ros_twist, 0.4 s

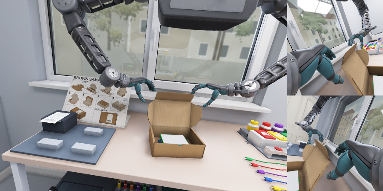R 81 -104 1056, 6 63 -78, 47 67 58, 76, tips 15 1 124, 21 92 125, 4 92 126, -12 93 122. L 41 170 1057, 26 -58 -78, -65 49 -58, 76, tips 15 -1 125, 21 -92 125, 4 -92 126, -12 -93 122. Base. Camera -611 145 1230, 96 7 -27, 10 -99 9

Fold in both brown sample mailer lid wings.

right_twist: {linear: {x: -0.019, y: 0.045, z: -0.040}, angular: {x: 0.02, y: -0.11, z: -0.23}}
right_gripper: {position: 0.076}
right_thumb: {thumb_x: 0.000, thumb_y: 0.000, thumb_z: 0.000}
right_index: {index_x: 0.000, index_y: 0.000, index_z: 0.000}
right_middle: {middle_x: 0.000, middle_y: 0.000, middle_z: 0.000}
right_ring: {ring_x: 0.000, ring_y: 0.000, ring_z: 0.000}
left_twist: {linear: {x: -0.003, y: -0.044, z: -0.039}, angular: {x: 0.01, y: -0.09, z: 0.25}}
left_gripper: {position: 0.076}
left_thumb: {thumb_x: 0.000, thumb_y: 0.000, thumb_z: 0.000}
left_index: {index_x: 0.000, index_y: 0.000, index_z: 0.000}
left_middle: {middle_x: 0.000, middle_y: 0.000, middle_z: 0.000}
left_ring: {ring_x: 0.000, ring_y: 0.000, ring_z: 0.000}
cmd_vel: {linear: {x: 0.000, y: 0.000}, angular: {z: 0.000}}
